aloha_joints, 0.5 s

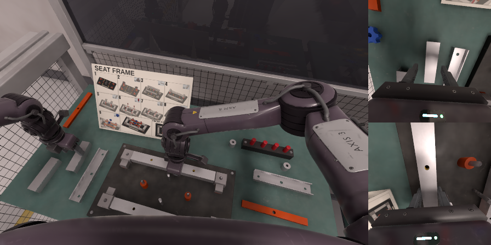R joints 75 5 -111 88 -67 -14 95, 370 39 38, 0 1 -100, -98 21 0, 36. L joints 87 71 -123 86 -54 1 -83, 418 470 43, 0 0 -100, -15 -99 0, 60. Torso joints 882. Base. Head 3 56. Camera 128 7 711, 56 2 -83, 4 -100 0
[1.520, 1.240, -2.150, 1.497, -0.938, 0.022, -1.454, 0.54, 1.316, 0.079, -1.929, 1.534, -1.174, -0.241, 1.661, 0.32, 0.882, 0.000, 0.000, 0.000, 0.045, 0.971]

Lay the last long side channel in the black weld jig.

[1.518, 1.238, -2.150, 1.495, -0.935, 0.023, -1.454, 0.54, 1.305, 0.068, -1.960, 1.505, -1.137, -0.239, 1.642, 0.00, 0.883, 0.000, 0.000, 0.000, 0.044, 0.971]
